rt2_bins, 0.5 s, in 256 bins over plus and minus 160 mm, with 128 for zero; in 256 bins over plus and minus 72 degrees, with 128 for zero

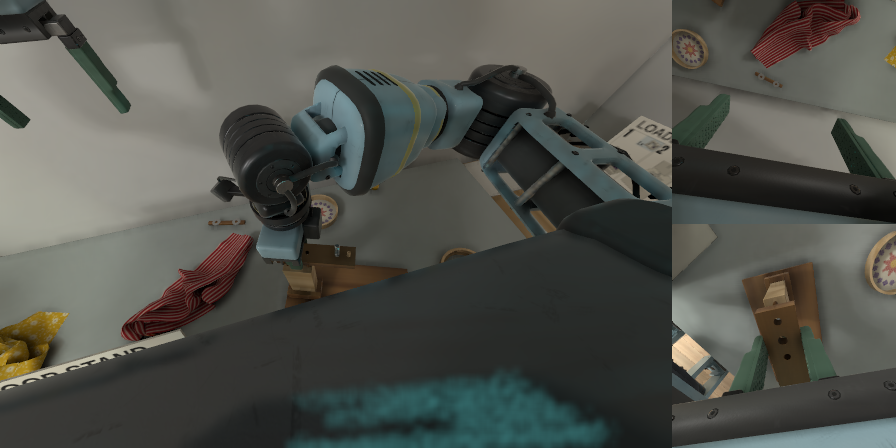R 333 -3 225, 0 -1 -100, 93 -36 0, 35. L 518 236 416, 0 0 -100, 0 100 0, 110. Base. Head -16 57. Camera 151 -19 578, 52 -15 -84, -28 -96 0

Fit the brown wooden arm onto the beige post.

0 127 130 119 128 128 128 210 128 128 128 128 128 128 0 128 128 128 128 128
